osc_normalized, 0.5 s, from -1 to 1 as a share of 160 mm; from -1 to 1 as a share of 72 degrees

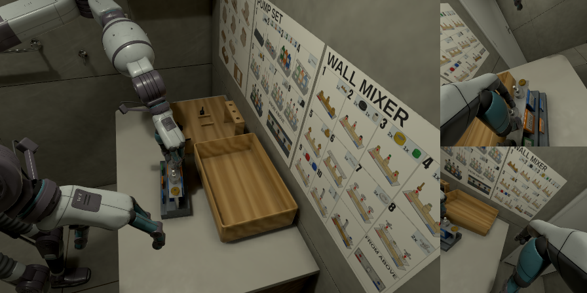R 612 -354 1210, 1 0 -100, 100 0 1, 119, tips 21 -14 152, 30 130 154, 6 130 154. L 694 13 1035, -1 0 -100, -59 81 0, 13, tips 23 -36 153, 23 -82 154, 9 -56 78. Camera 765 -637 1711, 10 72 -69, 99 -11 2

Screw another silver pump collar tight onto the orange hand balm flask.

[0.000, 0.000, 0.000, 0.000, 0.000, 0.000, -1.00, 0.000, 0.000, 0.000, 0.000, 0.000, 0.000, 0.000, 0.000, 0.000, -0.003, 0.002, -0.002, 0.002, 0.000, 0.102, 0.77, 0.003, 0.065, 0.018, -0.008, -0.064, 0.014, 0.000, 0.000, 0.000]
